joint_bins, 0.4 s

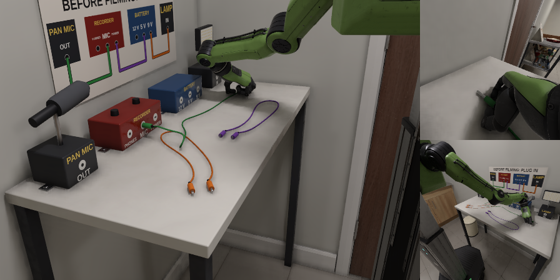R joints 21 41 47 -99 158, 328 -637 -4, 4 -44 -90, -100 -9 -1, 13, tips 18 27 106, 18 67 107, 6 44 74, -10 40 66. Torso joints 786. Base. Camera 249 707 419, 13 -90 -41, -99 -13 -2

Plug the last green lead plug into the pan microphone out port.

129 128 125 130 128 21 128 132 128 128 124 129 128 128 128 128 128 128 128 128 128 128
